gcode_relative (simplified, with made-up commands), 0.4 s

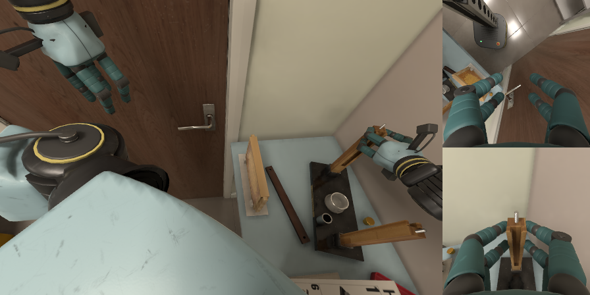R 607 -92 1125, 80 43 -42, 48 -88 1, 21, tips 18 -18 130, 19 19 130, -19 18 131, -19 -18 131. L 168 389 1291, 0 0 -100, -11 99 0, 41, tips 19 29 131, 19 -29 131, -19 -29 131, -19 29 131. Base. Camera 105 46 1520, 42 36 -84, 65 -76 0

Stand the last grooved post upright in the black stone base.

T1 G91 G1 X-0.5 Y-0.4 Z0.6 A0.0 B0.0 C0.0 S25.8
T1 M100 (thumb) 0.0 -31.2 13.7
T1 M100 (index) 0.0 47.1 31.8
T1 M100 (middle) 0.0 49.2 34.8
T1 M100 (ring) 0.0 -46.9 29.4
T2 G91 G1 X0.0 Y0.0 Z0.0 A0.0 B0.0 C0.0 S41.3
